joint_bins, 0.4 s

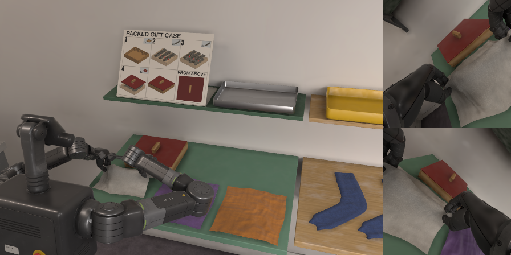R joints 83 39 -70 119 41 -88 66, 539 -107 824, 10 0 -99, 99 11 10, 0, tips 16 42 122, 21 56 125, 4 56 124, -12 53 122, -27 54 109. L joints 72 31 -57 118 33 -96 58, 537 90 820, 10 0 -100, -99 10 -10, 0, tips 15 -42 122, 20 -55 125, 4 -54 123, -12 -51 122, -28 -53 109. Torso joints 152. Base. Camera -594 -733 1788, 81 29 -50, 31 -95 -5

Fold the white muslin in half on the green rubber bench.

134 126 133 123 128 129 123 0 128 128 128 128 128 128 128 128 128 128 128 128 128 128 128 136 125 131 123 127 128 123 0 128 128 128 128 128 128 128 128 128 128 128 128 128 128 128 128 128 128 128
